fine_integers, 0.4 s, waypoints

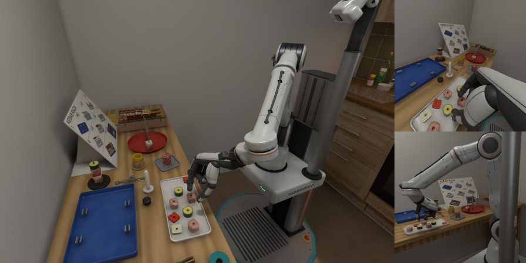R 549 160 937, 44 6 -89, 15 -99 1, 22, tips 21 36 176, 22 97 178, 8 62 106, -14 57 94, -30 56 84. Base. Camera 768 667 1481, -36 -80 -48, -91 40 0
54886,16039,93680,-30252,-2332,-7155,2163,2115,3627,17640,2203,9662,17830,840,6179,10569,-1387,5734,9389,-3007,5586,8439,0,0,0

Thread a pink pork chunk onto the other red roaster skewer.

54726,22988,93272,-30100,-2960,-6813,2143,2132,3671,17681,2244,9684,17830,829,6157,10555,-1464,5745,9367,-2968,5591,8452,2,15,0
